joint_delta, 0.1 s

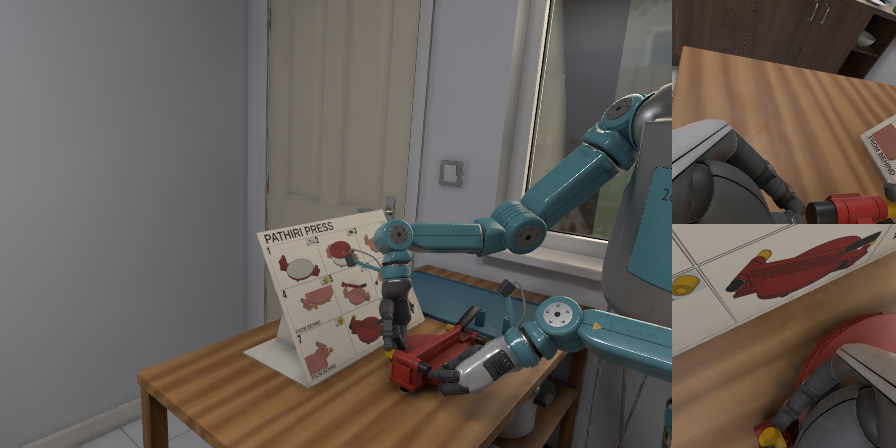R joints 37 12 -11 58 40 -92 125, 530 -180 61, 29 80 -53, -44 -38 -81, 7, tips 15 31 124, 15 64 125, 7 43 74. L joints 26 4 -64 79 -17 -52 143, 472 -91 59, 36 -76 -54, -73 -59 34, 0, tips 13 -42 123, 18 -52 126, 6 -44 68. Torso joints 460. Base. Camera 784 576 466, -18 -96 -21, -98 17 4

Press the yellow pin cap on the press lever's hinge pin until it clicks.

R500500500500500500500496t500501500i500496500m499500501 Lt502498499i500502499m500500499 B500500500
